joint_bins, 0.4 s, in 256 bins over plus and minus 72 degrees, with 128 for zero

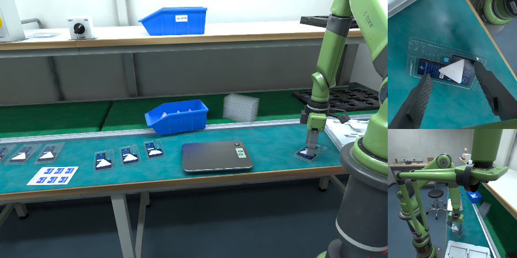R joints 51 49 123 -3 8 107, 205 -257 24, 0 0 -100, -35 94 0, 68. Camera 23 581 490, 57 -69 -45, -78 -63 -2

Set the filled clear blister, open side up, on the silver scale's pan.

129 127 128 128 128 70 191
